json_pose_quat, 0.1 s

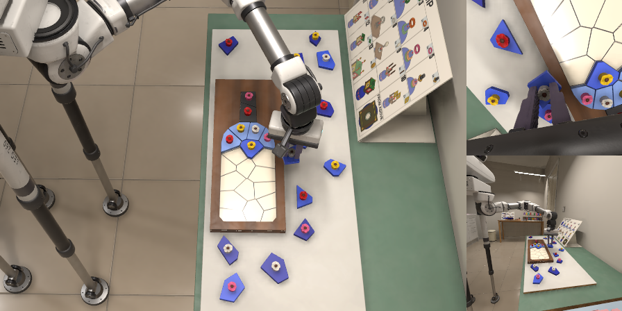R 732 -29 83, 0 1 -100, -99 14 0, 16. Base. Camera 680 -727 1246, -6 50 -86, 99 11 0
{"arm": {"position": [0.732, -0.029, 0.083], "rotation": [0.003, -0.656, 0.755, 0.003], "gripper": 0.016}, "base": [0.000, 0.000, 0.000]}

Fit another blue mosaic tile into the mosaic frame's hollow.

{"arm": {"position": [0.705, -0.028, 0.082], "rotation": [0.002, -0.791, 0.612, 0.004], "gripper": 0.000}}
